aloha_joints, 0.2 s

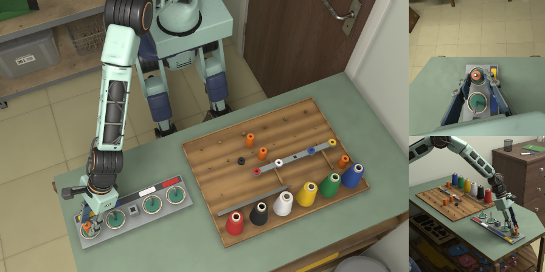R joints 37 55 0 81 -35 27 -115, 531 -473 68, 13 -43 -89, -96 -28 0, 37. Torso joints 406. Base. Camera 993 -283 1221, -45 17 -87, 38 93 -2
[0.646, 0.952, -0.005, 1.406, -0.608, 0.477, -2.000, 0.26, 0.406, 0.000, 0.000, 0.000]

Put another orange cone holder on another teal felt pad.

[0.646, 0.950, -0.004, 1.407, -0.608, 0.479, -2.001, 0.30, 0.406, 0.000, 0.000, 0.000]
